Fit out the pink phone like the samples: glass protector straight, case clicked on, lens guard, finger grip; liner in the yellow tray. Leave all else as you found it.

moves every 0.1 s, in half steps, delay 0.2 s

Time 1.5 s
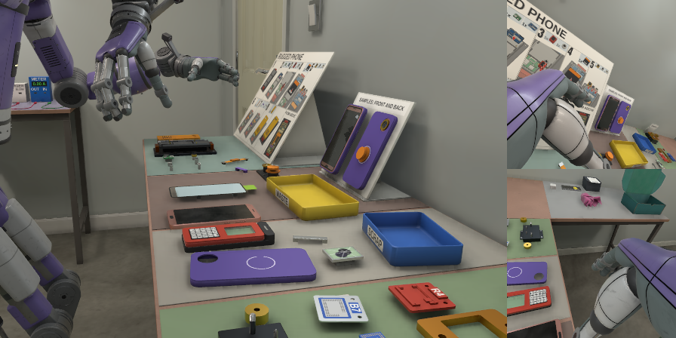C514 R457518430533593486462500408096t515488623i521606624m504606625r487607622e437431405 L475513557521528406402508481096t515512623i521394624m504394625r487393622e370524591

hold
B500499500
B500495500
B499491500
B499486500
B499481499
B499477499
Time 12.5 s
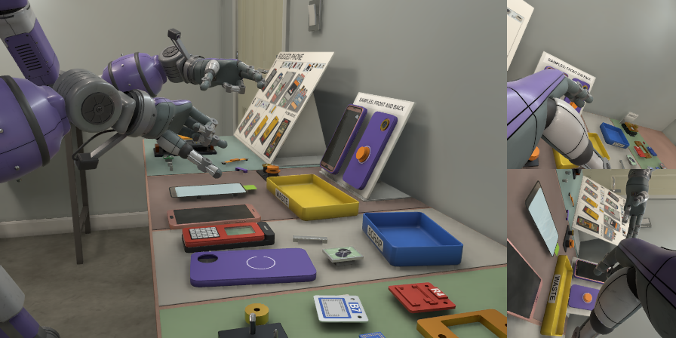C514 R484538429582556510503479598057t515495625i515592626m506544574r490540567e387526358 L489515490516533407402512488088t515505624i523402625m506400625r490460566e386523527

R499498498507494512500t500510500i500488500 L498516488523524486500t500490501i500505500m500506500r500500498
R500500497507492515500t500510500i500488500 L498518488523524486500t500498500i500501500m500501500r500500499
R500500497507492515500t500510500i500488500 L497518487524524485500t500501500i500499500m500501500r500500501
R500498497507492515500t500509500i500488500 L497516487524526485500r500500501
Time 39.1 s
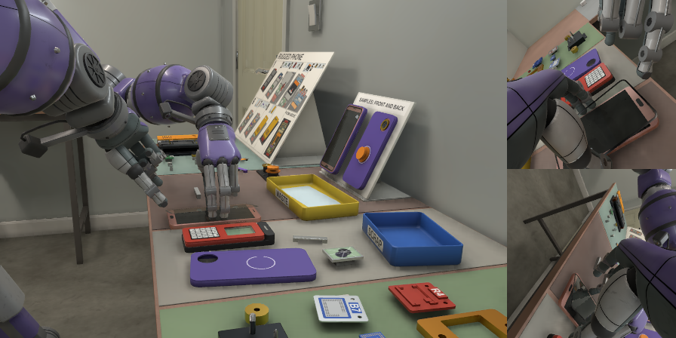C514 R462548418556582514477499597058t515497624i515597625m507543574r490540566e425479323 L482560433503599490477511597069t515495624i524411625m506411626r490459566e418520504

L502500499503500500500t500502500i500498500m500498500
L502502496504500499500t500503500m500498500
L501502494507500502500t500502500
L502504493510500502500t500503500i500497500m500497500
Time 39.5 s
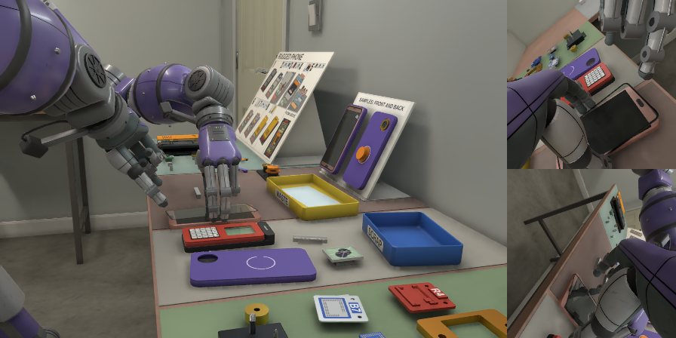C514 R462548418555582515476499597058t515497624i515597625m507543574r490540566e425479323 L483561433502600492477509597073t515497624i523409625m506409626r490459566e419519503

L502504493513500503500i500498500m500498500
Lt500504500i500496500m500496500
L498500501
hold
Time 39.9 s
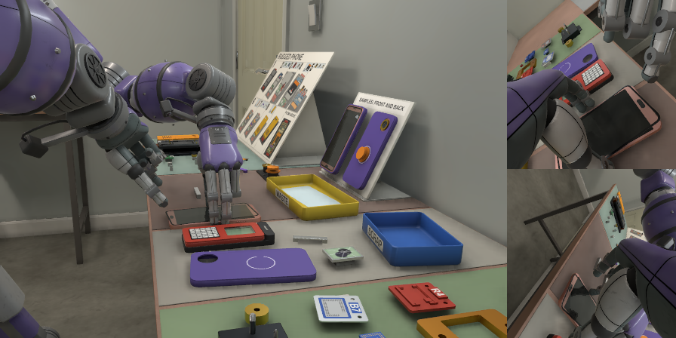C514 R462548418556582515476499597058t515497624i515597625m507543574r490540566e425479323 L483561432500600499477501597079t515500624i523406625m506407626r490459566e422518501

R500500500
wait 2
R505510512t500501500i500499500 L500502500t500496501i500502501m500501500
R512522524 L497502500501502502500t500492501i500504501m500503500r500500499
R518534537500502500500i500499500 Lt500498500i500501500m500501500r500501500
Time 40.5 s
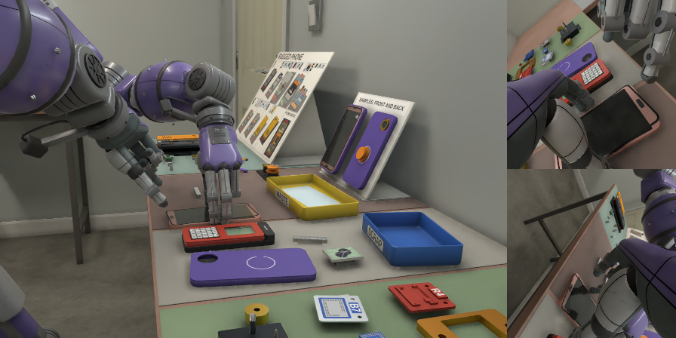C514 R462548418556582515476499597058t515497624i515597625m507543574r490540566e425480323 L483561432500600499477501597083t515502624i523404625m506405626r490459566e421518501

R520538543 Lt500495500i500502500m500502500r500500499
R517540536 Lt500503500i500499500m500500499r500500501
R512536524 Lt500503500
R505532512 Lm500499500
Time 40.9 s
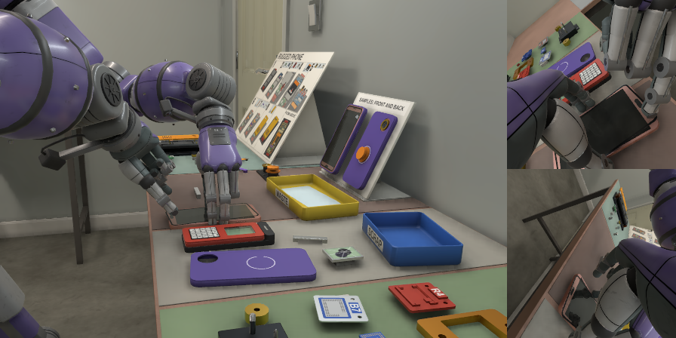C514 R466556426556582514477499597056t515498624i515596625m507543574r490540566e427494330 L482562432500600499478501598074t515496625i523407626m506407626r490460565e422518501

R501524504 Li500500499
R500514500
R500508500t500504500i500497500
R503502500t500505500i500495500
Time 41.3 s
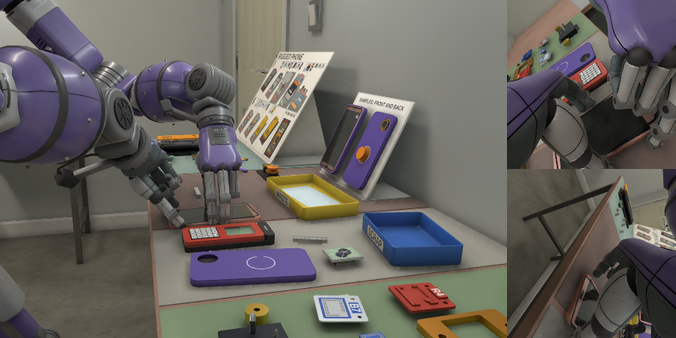C514 R467562428556582514477499597056t515498624i515596625m507543574r490540566e426498332 L482562432500600499478501598078t515500625i523407626m506406625r490460566e422518501

R503500500t500507500i500493500 L500502500
R504500502i500490500 L500508500
R504500502t500506500i500495500 L500512500
Rt500504500i500498500 L500512500
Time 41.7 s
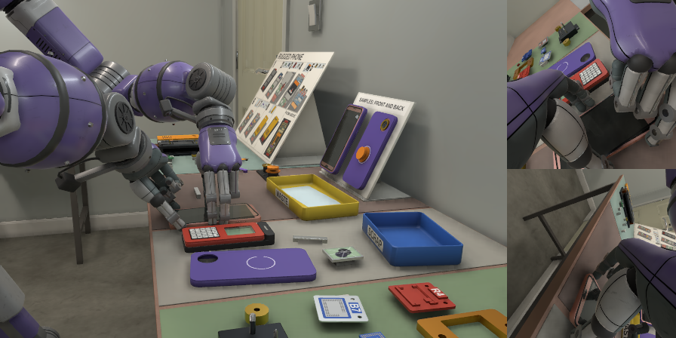C514 R467562428556582514477499597048t514503624i515590625m507543574r490540566e427498332 L482562432500600499478501598079t515500625i523406625m506406625r490460566e422518501

Rt501510500i501493500m500500499r500500499
Rt501516500i501486500m500500497r500500497 Lt500499500
Rt501518500i501484500 Lt500495500i500503501m500502501
Rt501519499i501482499m500500497r500500497 Lt500499500i500502500m500501500
